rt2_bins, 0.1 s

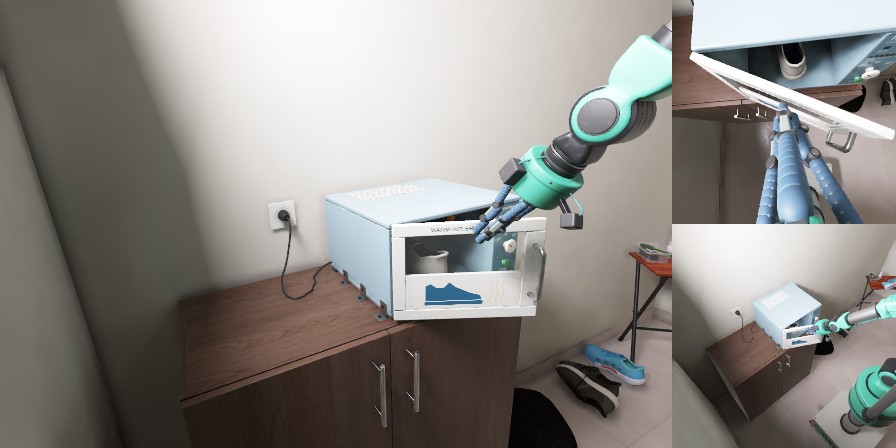R 612 93 232, 63 10 -77, 51 -80 32, 14. Camera 116 638 486, 88 -38 -30, -41 -91 -7

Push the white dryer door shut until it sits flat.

0 134 124 129 130 122 125 228
